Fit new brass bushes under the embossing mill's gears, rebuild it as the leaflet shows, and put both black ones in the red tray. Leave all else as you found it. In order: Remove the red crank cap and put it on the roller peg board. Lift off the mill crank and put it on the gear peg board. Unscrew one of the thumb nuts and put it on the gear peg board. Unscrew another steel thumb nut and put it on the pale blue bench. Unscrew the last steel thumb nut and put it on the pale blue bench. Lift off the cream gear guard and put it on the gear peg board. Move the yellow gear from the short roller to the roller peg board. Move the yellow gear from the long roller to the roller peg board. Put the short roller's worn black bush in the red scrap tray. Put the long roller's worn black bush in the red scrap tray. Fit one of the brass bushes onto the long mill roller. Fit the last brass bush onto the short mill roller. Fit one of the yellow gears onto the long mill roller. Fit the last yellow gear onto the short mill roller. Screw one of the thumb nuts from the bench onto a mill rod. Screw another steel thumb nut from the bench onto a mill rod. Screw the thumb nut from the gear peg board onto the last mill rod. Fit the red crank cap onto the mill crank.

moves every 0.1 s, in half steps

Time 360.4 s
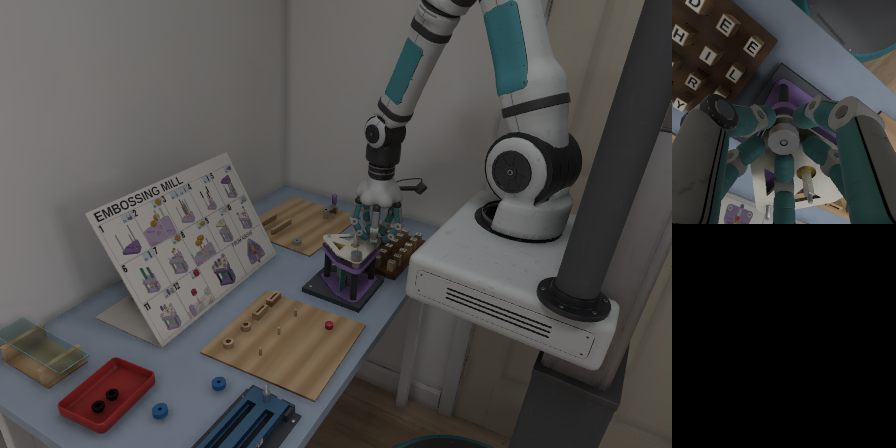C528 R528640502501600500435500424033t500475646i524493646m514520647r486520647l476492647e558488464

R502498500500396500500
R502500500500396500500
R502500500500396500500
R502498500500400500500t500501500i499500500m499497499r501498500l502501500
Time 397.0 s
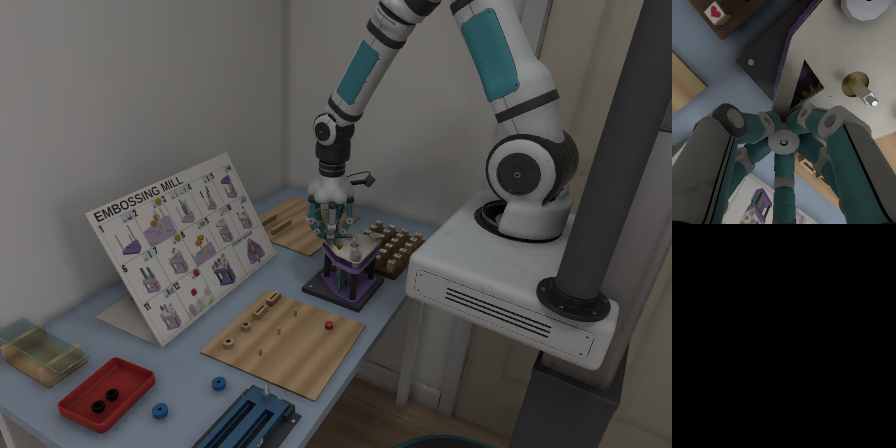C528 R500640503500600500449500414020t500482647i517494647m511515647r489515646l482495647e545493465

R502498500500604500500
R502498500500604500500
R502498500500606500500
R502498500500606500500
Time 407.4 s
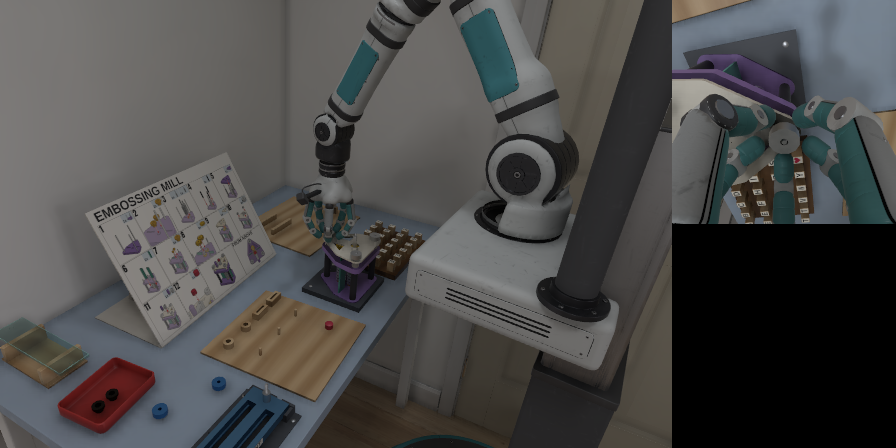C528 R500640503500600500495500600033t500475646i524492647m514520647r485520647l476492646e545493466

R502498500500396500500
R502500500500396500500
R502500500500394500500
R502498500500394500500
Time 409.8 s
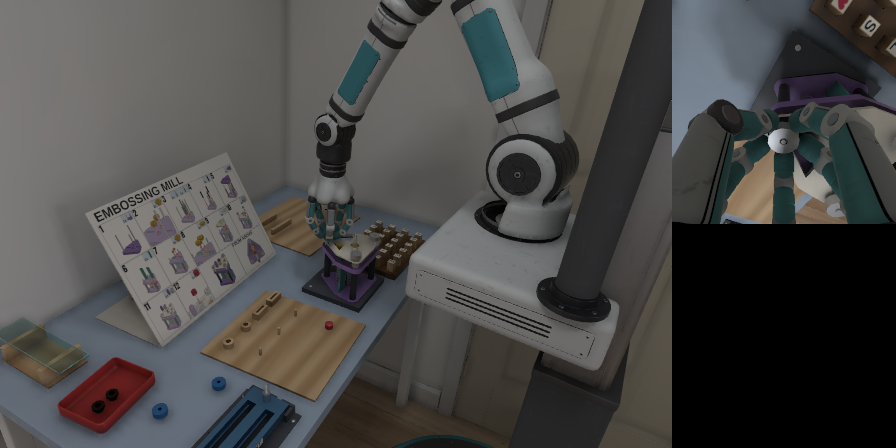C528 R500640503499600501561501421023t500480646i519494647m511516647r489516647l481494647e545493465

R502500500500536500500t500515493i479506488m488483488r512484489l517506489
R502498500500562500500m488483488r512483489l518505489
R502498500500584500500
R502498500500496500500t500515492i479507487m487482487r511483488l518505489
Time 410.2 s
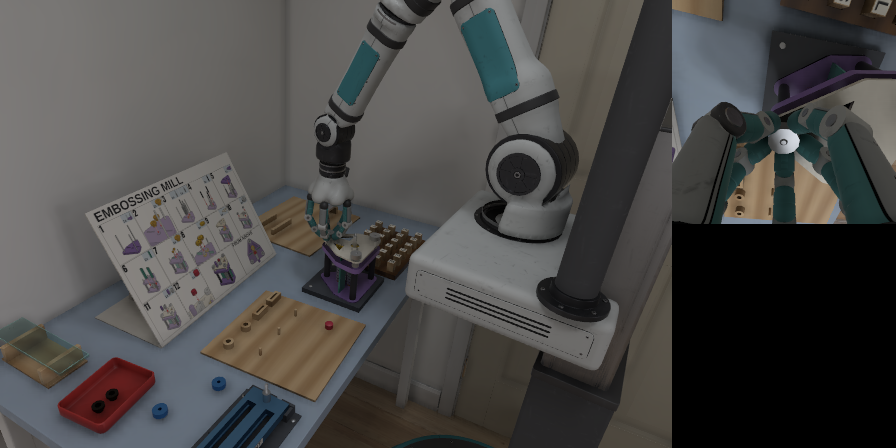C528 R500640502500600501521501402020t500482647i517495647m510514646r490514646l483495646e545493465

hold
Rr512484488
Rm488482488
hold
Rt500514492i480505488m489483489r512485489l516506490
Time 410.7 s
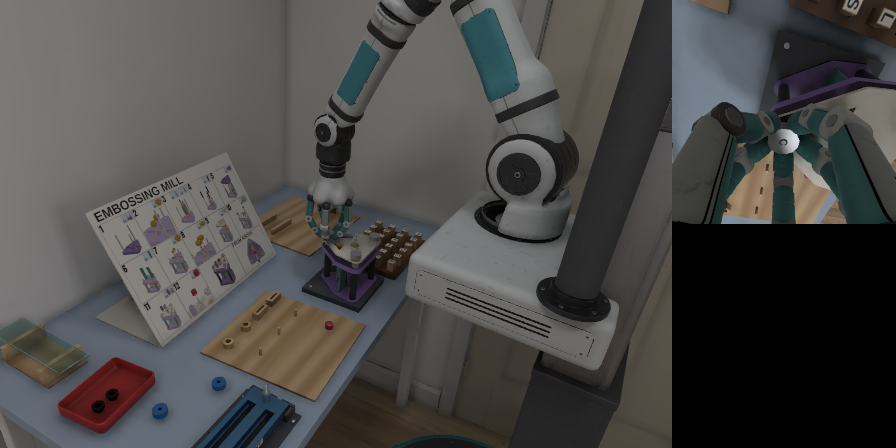C528 R500640502500600501539501408019t500482647i517495647m510515647r489514646l483494646e545493465

R502498500500514500500
R502498500500536500500
R502498500500560500500
R502498500500582500500
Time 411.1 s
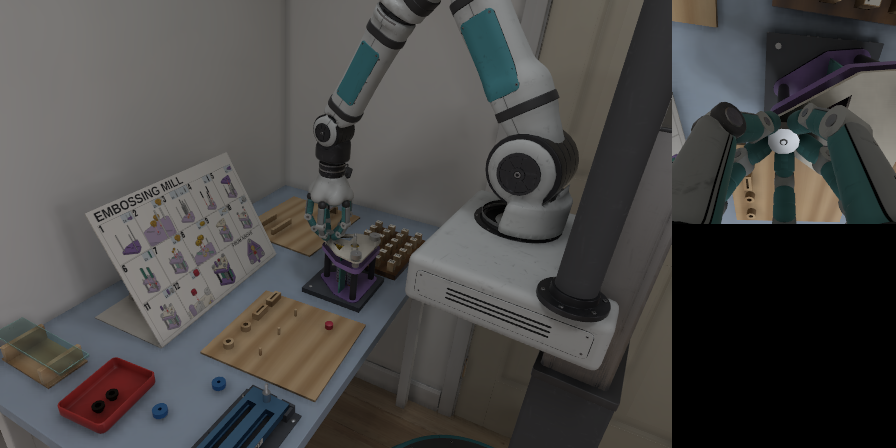C528 R500640502500600501515501401019t500482646i517495647m510514647r490514646l483495646e544493465

R502498500500594502500t500516491i478507486m487482486r512483487l518505489
R502498500500596502500t500518490i476508484m485480484r513481485l520506487
R502498501500596500500t500519488i473509482m484478482r515479483l523507485
R502498501500596500500t500520488
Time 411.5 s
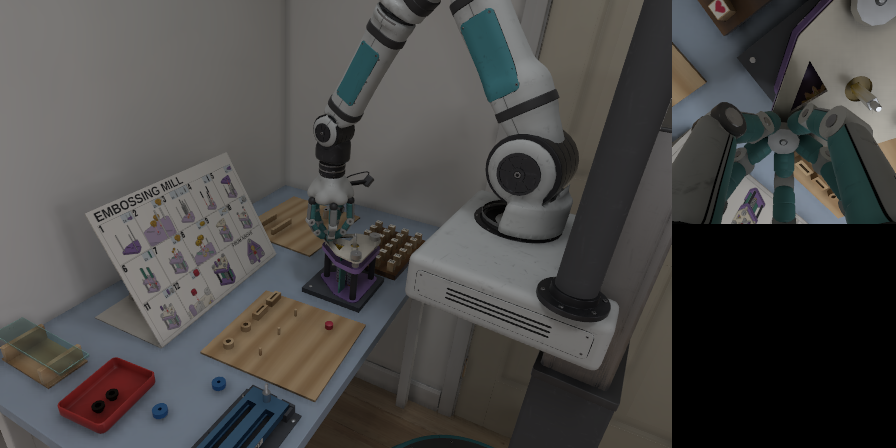C528 R500640502500600501446501416019t500482646i517495647m510514646r490514646l483495646e544493465

R502498500500578500500i473508482r515479483
R502498500500552500500
R502498500500536500500t500519489i474507483m485478483l522506486
R502498500500532500500t500514492i480505488m489484489r511485489l515504491
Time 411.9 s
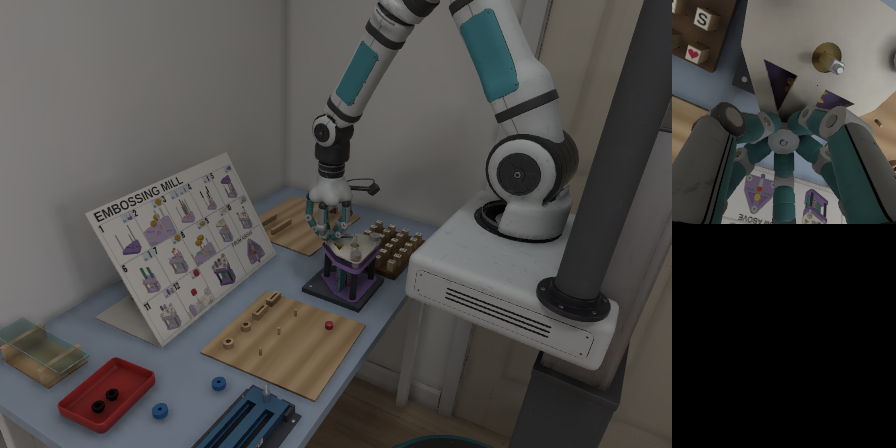C528 R500640502501600501416501446019t500482646i517495647m510514646r490514646l483495646e544493466

R504498499500532500500
R504498499500532500500
R502498501500550500500t500515492m488483488r512484488l516505491
R502498501500578500500t500517490i477507485m487481486r513481486l519506488
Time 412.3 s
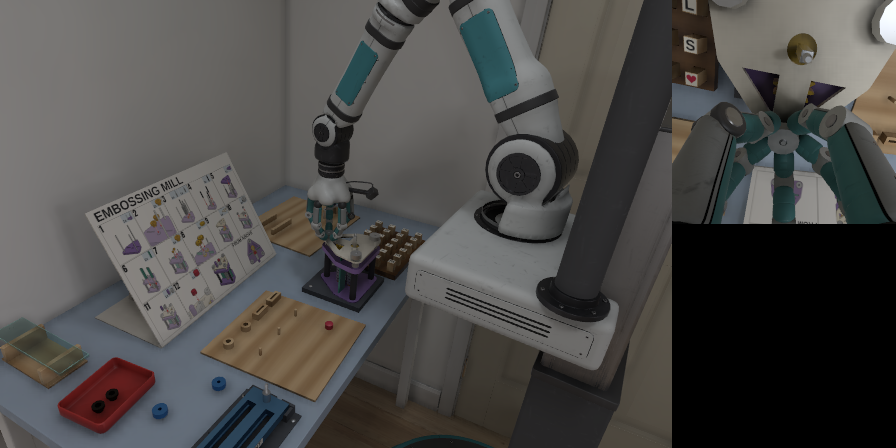C528 R500640502501600500403501476019t500482646i517495647m510514647r490514646l482495646e544493466

R504498499500592502500t500518490i476507484m486480485r514480485l520506488
R504498499500594502500t500520488i474508482m485478483r515479483l523506486
R504498499500572500500i473508482m484478482r516478482
R502498500500540500500
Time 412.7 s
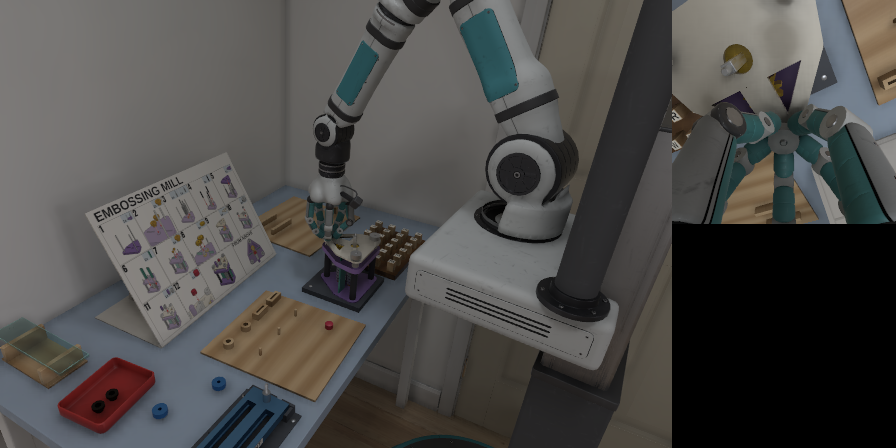C528 R500640503501600500408500538019t500482646i517496646m510515646r489514646l483495646e544493466

R502498500500522500500i473507482
R504498499500516500500t500519488i474507483m485478483r515479483l522506486
R504498499500516500500t500514492i480505489m489483489r512484489l515504492
R504498499500516500500t500515492i480505488m489483488r512484488l516505491
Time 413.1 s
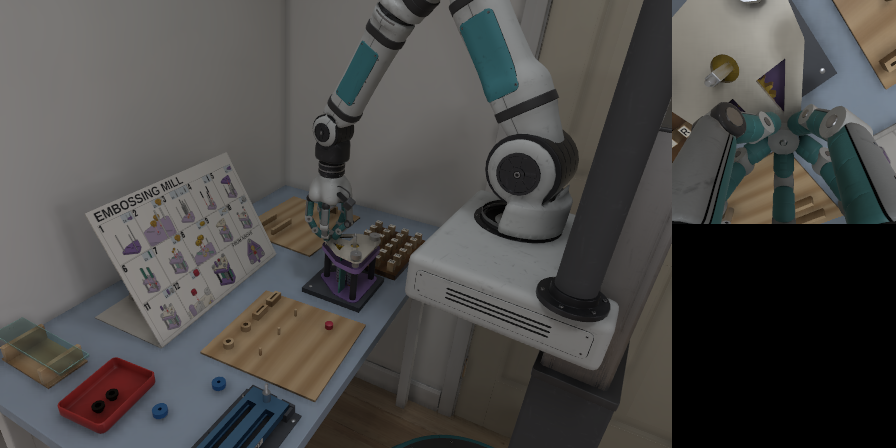C528 R500640503501600500414500552019t500482646i517495647m510515647r489514646l482495646e544493466

R504498499500516500500t500517490i477506486m487481486r514481486l518505489
R502498500500514500500t500519489i474507483m485479483r515479484l521506487
R502498500500514500500t500520488i473507482m484477482r516478482l522506486
R504498499500516500500
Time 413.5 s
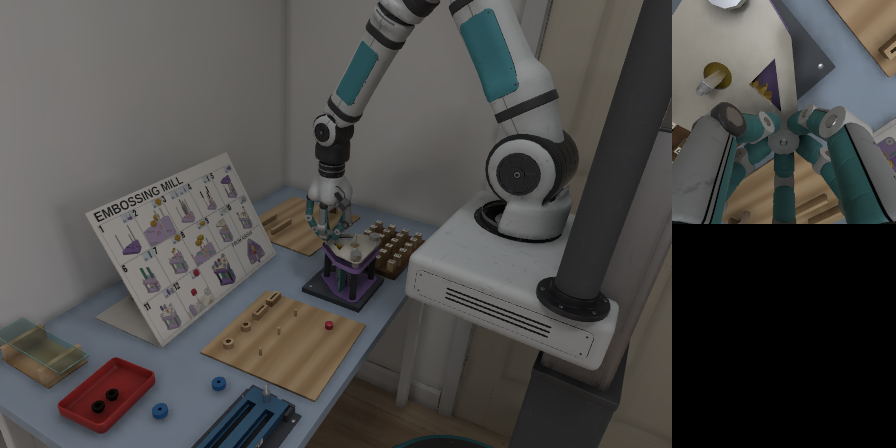C528 R500640503501600500421500561019t500482646i517495647m510514646r490514646l482495646e544493466

R504498499500516500500m484478482
R504498499500516500500r515478482
R502498500500524500500
R502498500500496500500
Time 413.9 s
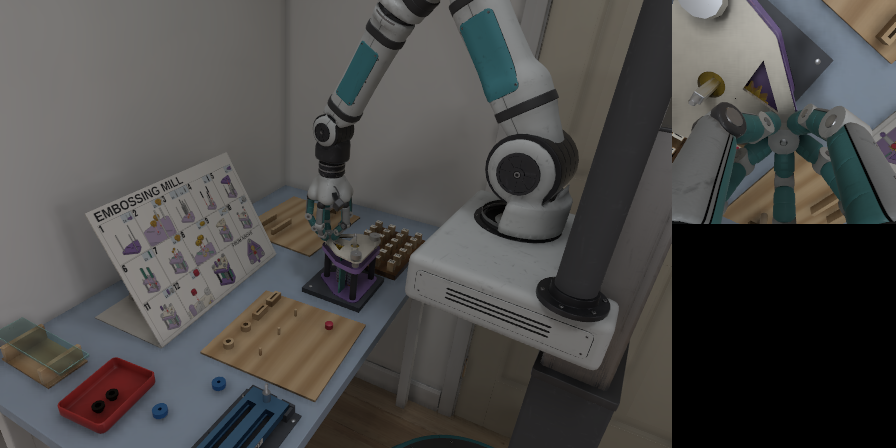C528 R500640503501600500430500572019t500482646i517495647m510514646r490515646l482495646e544493466

hold
hold
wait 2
Rt500518489i476506484m487480485r515481485l519506489
R502498500500502500500t500515491i480505488m490483489r512485489l514504492
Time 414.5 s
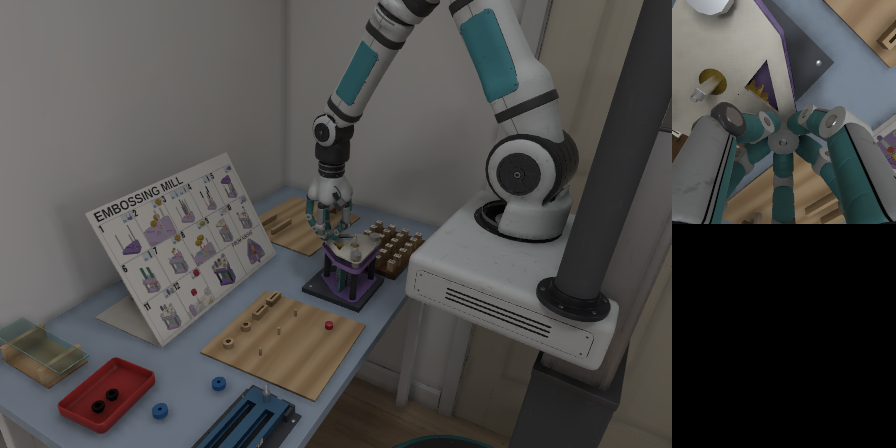C528 R500640503501600500426501567019t500482646i517495647m509515646r489514646l482494646e544493466

R502498500500520500500
R502498500500538500500
R504498499500544500500
R504498499500546500500
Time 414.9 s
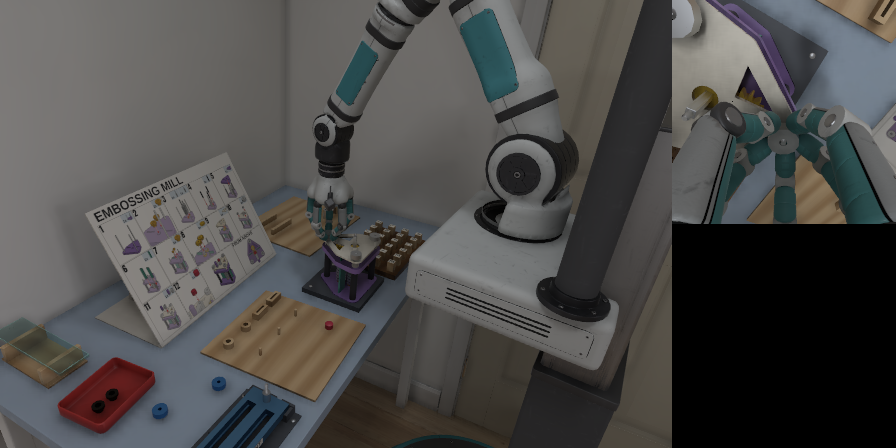C528 R500640503501600500446501584019t500482646i516494647m511514647r491515646l482496646e544493466

R502498500500546500500t500516491i479507487m486483487r511482487l517502491
R502498500500546500500t500518489i477509485m484482485r512479485l520502489
R504498499500546500500t500519488i476510483m483481484r512478484l521502488
R504498499500546500500i476511483r512477484l522501488
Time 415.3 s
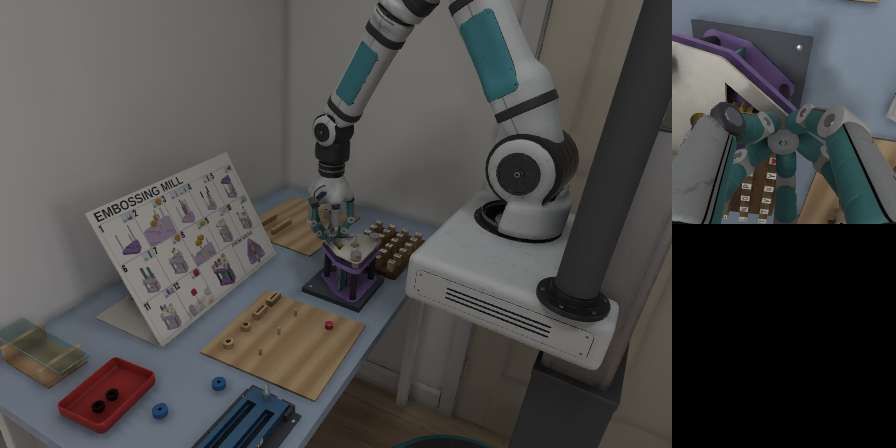C528 R500640503501600500478501598019t500482646i516494646m511513646r491515646l482496646e544493466

R502498500500546500500t500520488i475511482m481480483r513476483l523501487
R502498500500546500500i475511482m481480482r512476482
R504498499500546500500
R504498499500544500500i475512482r512475482l523500487
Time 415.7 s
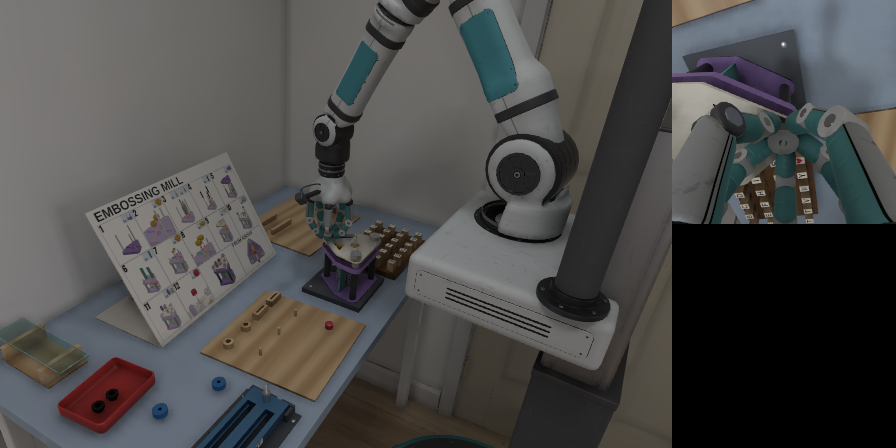C528 R500640503500600499513500599019t500482646i516494646m511513646r491515646l482496646e544493466

R502498500500534500500
R502498500500522500500
R504498499500516500500
R504498499500516500500
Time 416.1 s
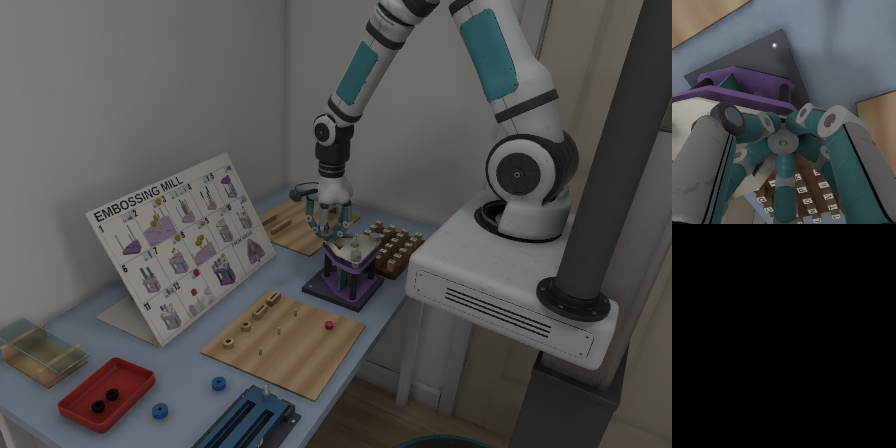C528 R500640503500600499529500596019t500482646i516494646m511513646r491515646l482496646e544493466

R502498500500516500500i476513482m480481482r511475482l524499487
R502498500500516500500
R504498499500516500500
R502498500500496500500
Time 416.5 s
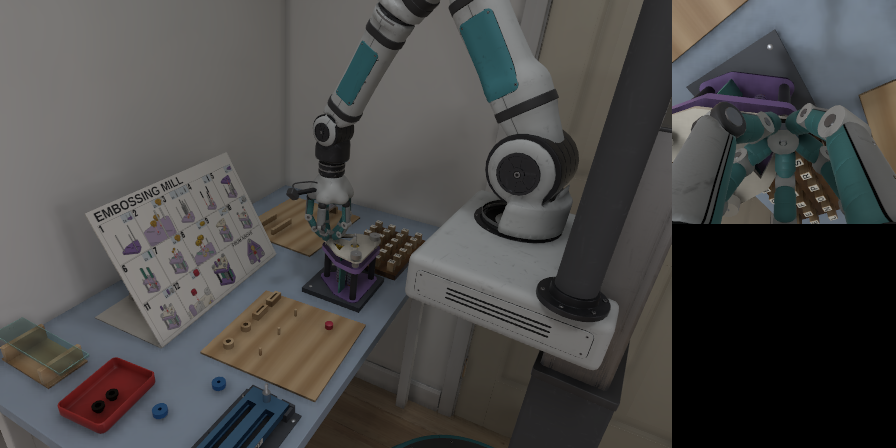C528 R500640503500600499538500592019t500482646i516494646m510513646r491515646l482496646e544493466

hold
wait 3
Rt500514492i484508490m487487490r508483490l516501492
Rt500503498i496502498m497497498r502496498l504500498
Rt500499500i501500500m500501500r499500500l500499500
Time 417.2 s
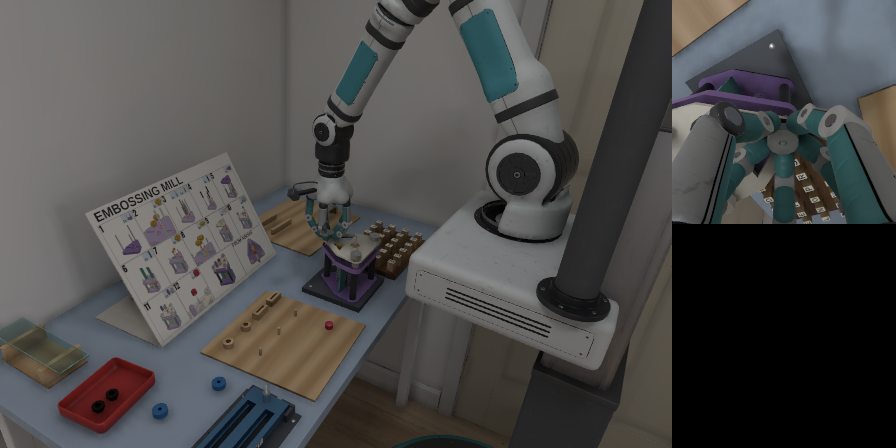C528 R500640503501600499534500594021t500481646i517494647m511515647r489516647l481495646e544493466

Rl500499500
Rt500499500m500500499r499500500l500499500
Ri500500499m500500499r499500499l499499499
Rt500497499i503500499m501503499r498502499l497498499
Rt500495500i506499500m503505500r497504500l495497500
Rt500496500m503505500l496498500
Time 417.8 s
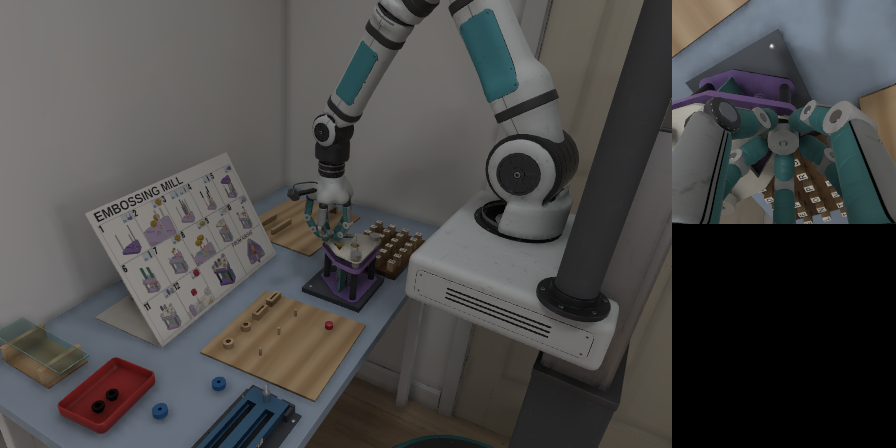C528 R500640503501600499534500594026t500478646i519494646m512517646r488518646l479494646e544494466

Rm502503500r498502500l498499500
R502496501i501499500m501501500
R502488501
R502474500l500500501
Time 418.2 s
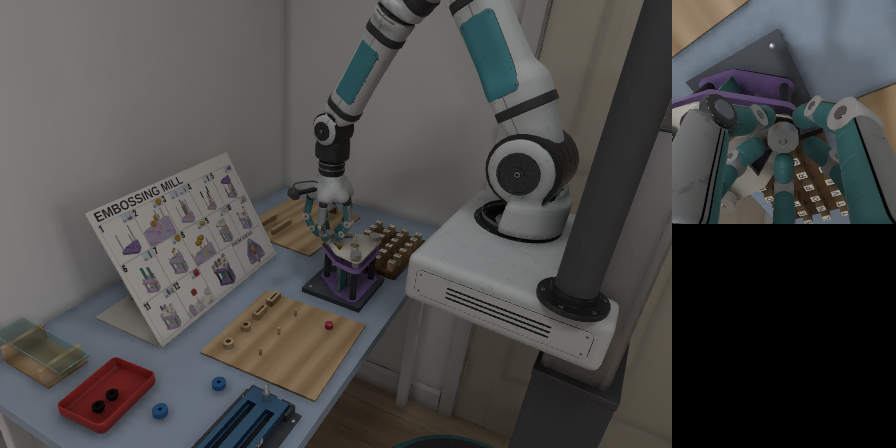C528 R500640503501600499534500594034t500475646i524492647m514520646r485520646l476492646e545493466

R502458500
R502450500500500502500
R502460500l501500500
R502474500
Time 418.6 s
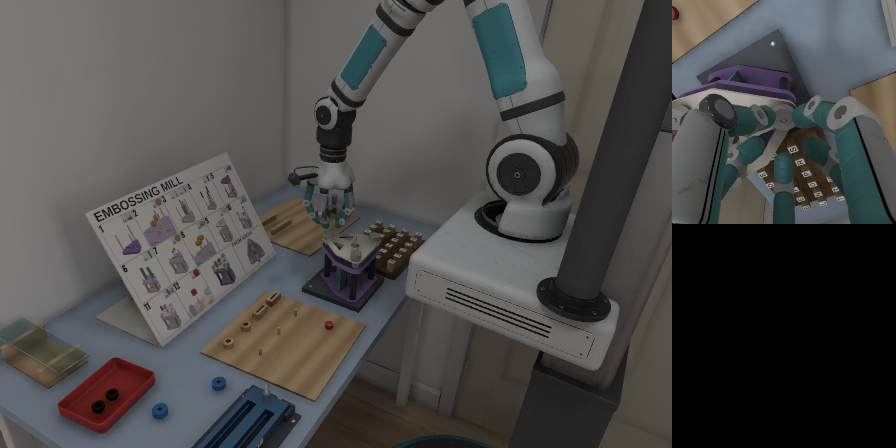C528 R500630503500600500534500594034t500475646i524492646m515520646r485520646l476492647e550489461

R502488501
hold
hold
R502498500
Rt500495502i508498503m503504502r497504502l493497503
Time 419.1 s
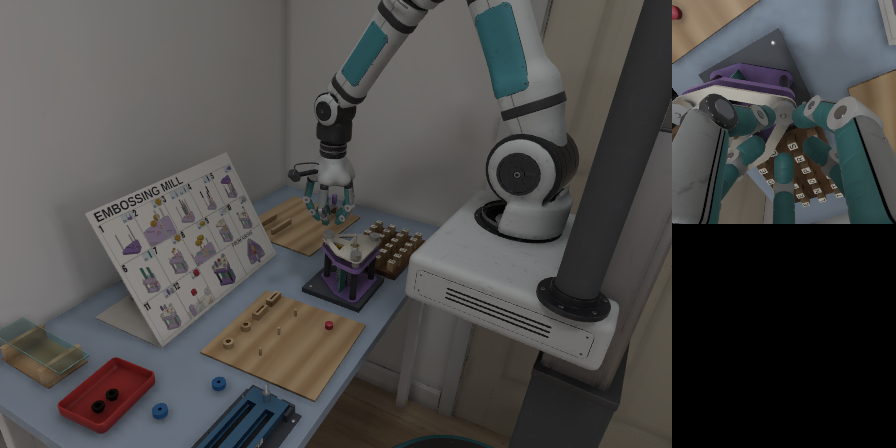C528 R500629503500600500534500594034t500475646i524492646m515520646r485520646l476492647e551489461

Rt500477506i534489506m514519506r486519506l474491506
Rt500457505i559481500m527537505r473537505l438480499
Rt500447499i572476484m532544499r468544499l423475482
Rt500461495i551483483m526535494r475535494l445483482
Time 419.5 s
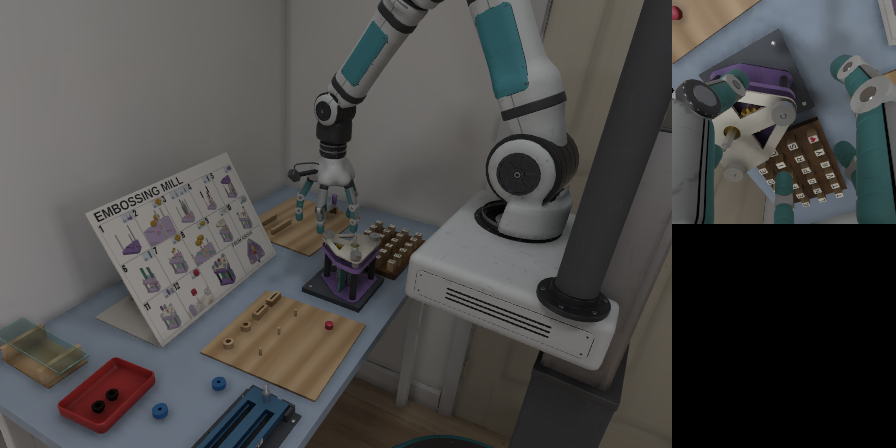C528 R500629503500600500534500594116t500433652i578474649m538553653r461553653l421474650e551489461

Rt500477494l473491485
Ri513496491l488496491
Rt500496499i509498493l491497492
Ri506498494r499501500
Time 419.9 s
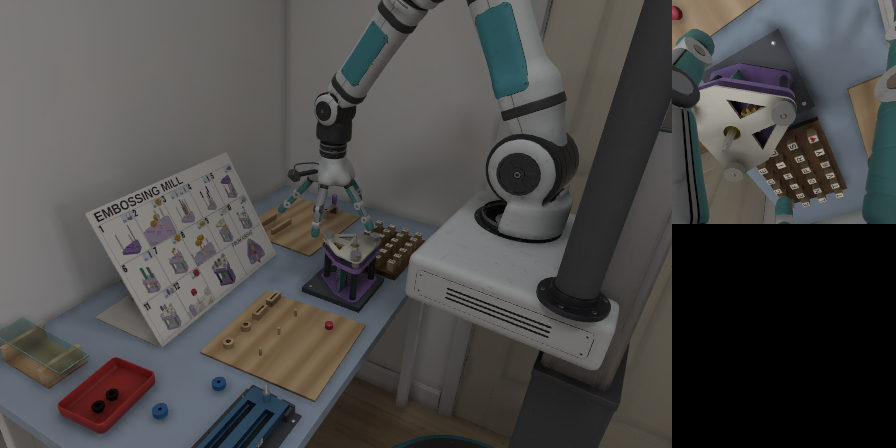C528 R500629503500600500534500594158t500411646i607465634m553572647r448572647l392465634e551489461

Rt500502500i504499496m500499500r500499500
R503498505500498500500t500509500i503499497m497497500r503496500
R503498512500496500500t500512500m495494500r505493500
R500498527500492500500t500511500m494492500r506492500
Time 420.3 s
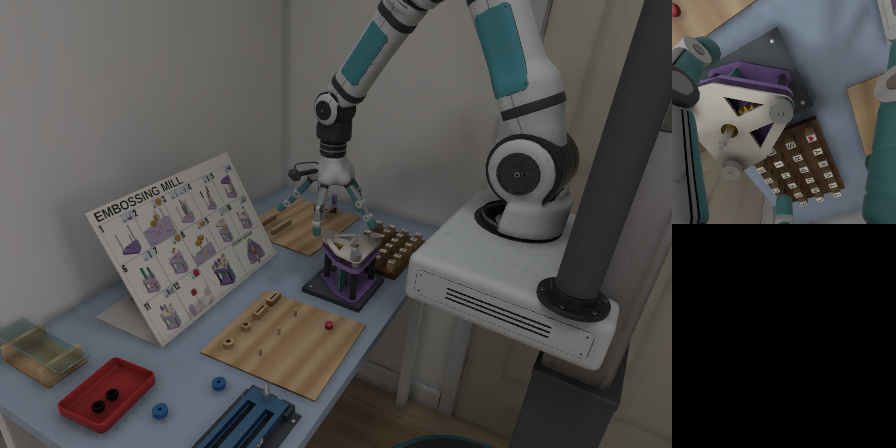C528 R500629504500600500533500595151t500419647i610464632m550569647r451568647l388463629e551489461

R500500541500486500500t500508500m494492500r506492500
R502500557500478500500t500506500m494492500r506492500
R501500570500470500500t500504500m494492500r506491500
R499500581500462500500t500504500m494491500r506491500
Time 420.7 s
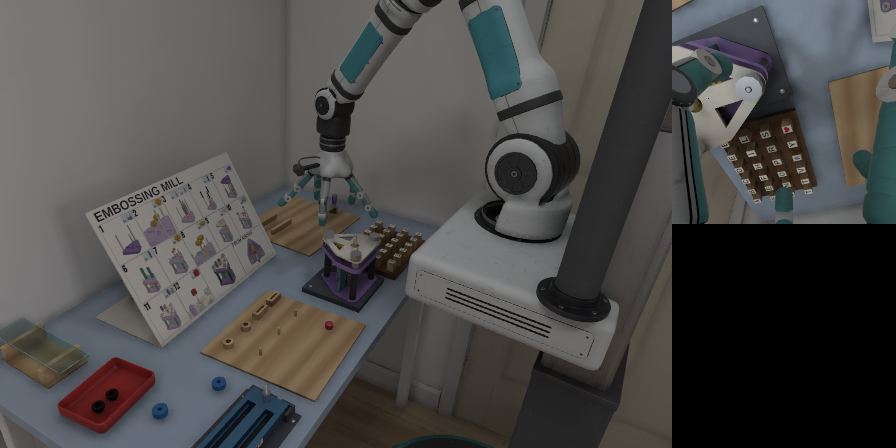C528 R500629514500600499520500598130t500427647i610464631m543560647r457559647l388463629e549492467

R500502584500458500500t500505500m494491500r507491500
R501504586502454501500t500507500m494491500r507491500
R499504587502452501500t500508500m493491500r507491500
R499506587502450500500t500508500m493491500r507491500
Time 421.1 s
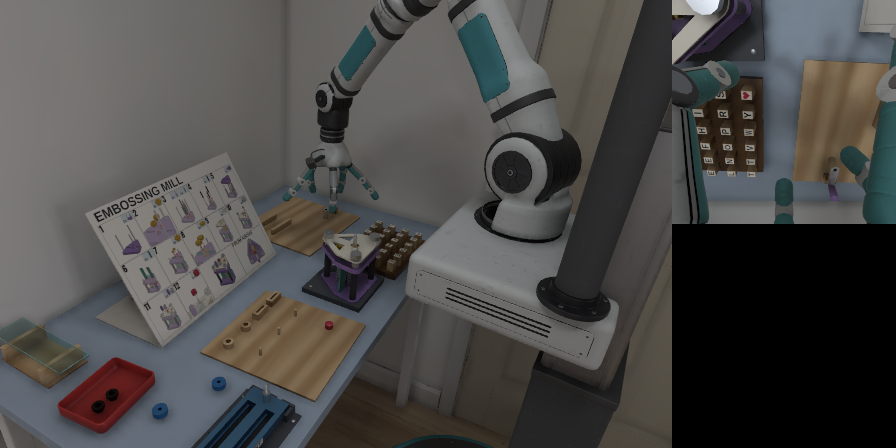C528 R499630535500600500482500598105t500436647i610464631m535548647r466547647l388463629e547498477

R499508585500450500500t500508500m493491500r507490500
R499510585500448500500t500508500m493490500r507490500
R500512584502448501500t500508500m493490500r507490500
R500516582502448501500t500509500m493490500r507491500
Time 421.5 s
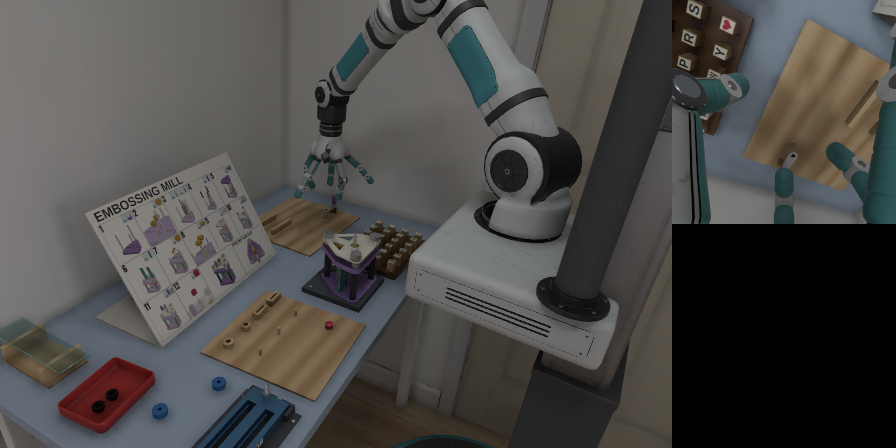C528 R499632552500600499450501587083t500444647i611464631m528538647r473537647l388463629e544507488

R498520583502448500500t500509500m493491500r507491500
R498526581502450500500t500510500m493491500r507491500
R499530577500452502500t500511500m493490500r507490500
R501534570500456502500t500511500m497495500r503495500
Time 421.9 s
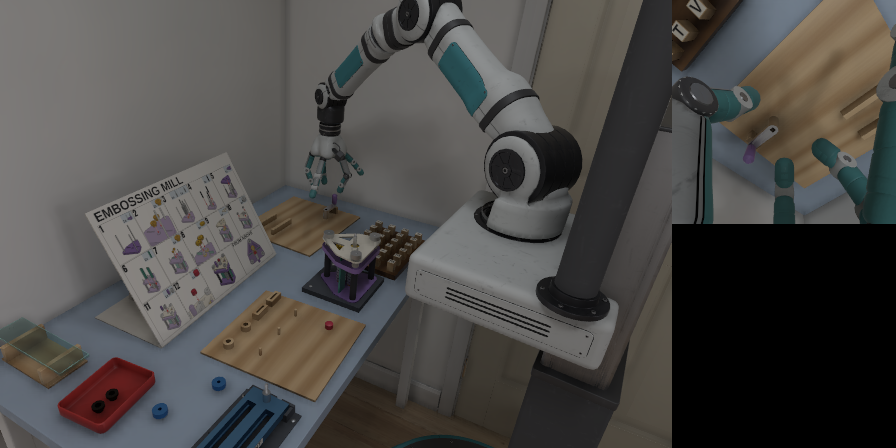C528 R498639572500600499418501558053t500458647i611464631m518526647r483525647l388463629e542520499

R499538564502460500500t500511500m497495500r503495500
R499544554502466500500t500511500m498497500
R499546539502472501500t500506500
R500546527502476501500t500506499m499498499
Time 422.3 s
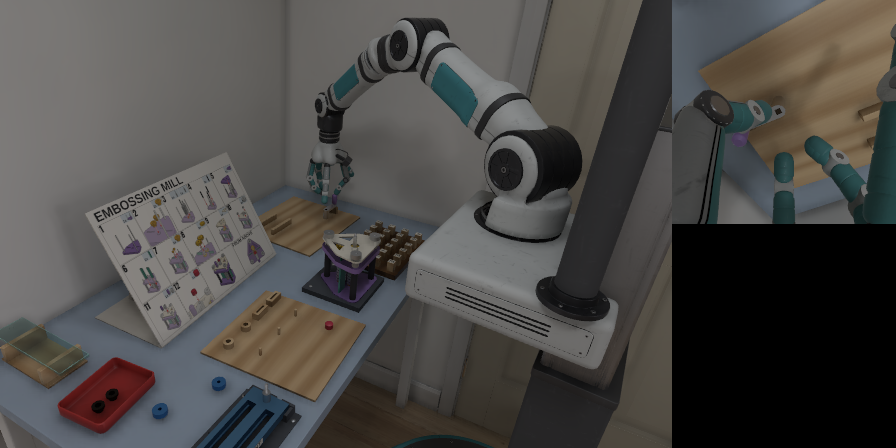C528 R498648584500600499406500534037t500471647i611464631m516521647r485520647l388463629e541534507

R500544516502480500500m498497498r502498498l500500501
R500534508500486500500t500502500i503499497m500500499r500501500
R500522502500492502500t500501500r500501500
R501510498m500501501
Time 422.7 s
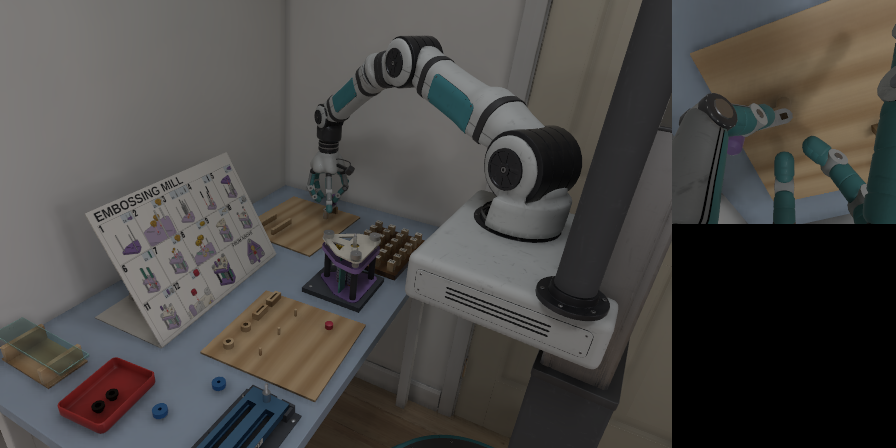C528 R498656587500600499403500523034t500474647i611464631m515520646r486520647l387463629e540542510

R501502498t500501500
hold
Rl500500499
hold
